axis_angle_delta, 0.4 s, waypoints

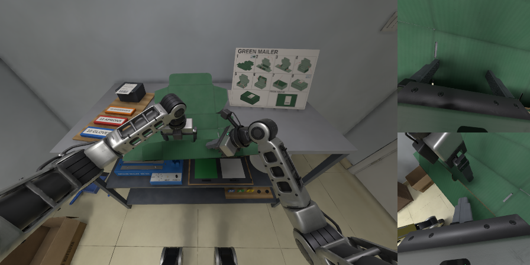R 442 -43 51, 33 62 -71, 88 -47 -1, 0. L 503 77 17, 22 1 -97, 3 -100 0, 110. Base. Head 0 46. Camera 119 0 452, 70 0 -71, 0 -100 0

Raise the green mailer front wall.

right position: 1.0 -0.1 -1.1; rotation: 0.08 -0.66 -0.75 0.4
left position: -0.2 0.0 -1.2; rotation: 0.02 0.93 -0.37 0.9; gripper: 11.0
base: 0.0 0.0 0.0
head: 0.1 -0.1
